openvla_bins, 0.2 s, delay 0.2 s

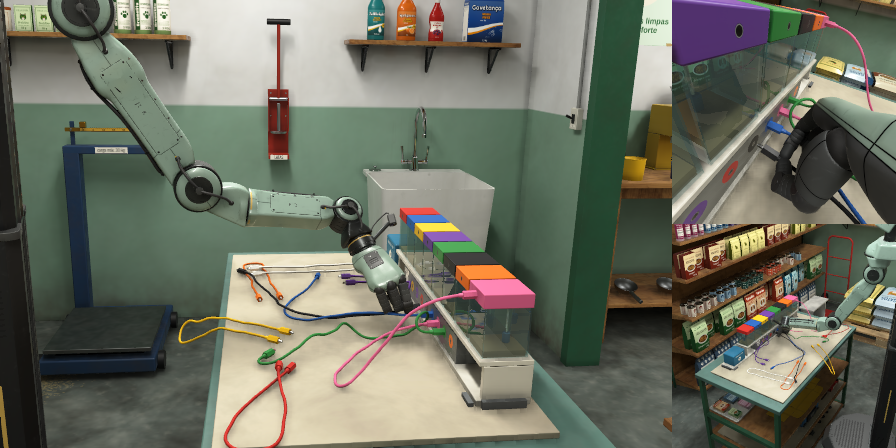R 155 198 1494, 38 88 29, 24 21 -95, 0, tips 23 46 129, 25 64 132, 8 54 76, -13 52 67. Base. Camera 595, 2 -97 -24

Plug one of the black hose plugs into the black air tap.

128 128 128 128 128 128 1 127 124 132 127 132 132 128 127 129 128 128 128 128 128 128
